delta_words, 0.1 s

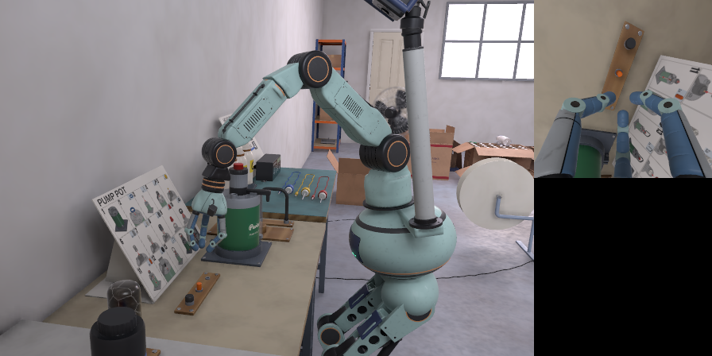R -163 457 1112, -17 98 -13, -93 -11 35, 25, tips 0 -20 147, 17 10 147, -18 10 147. Base. Camera 582, 0 24 97, 100 -2 0

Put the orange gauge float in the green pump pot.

R left 5 down 24 near 16 tipaway 6 ccw 8 tipright 6t500500500i500500500m500500500 B500500500
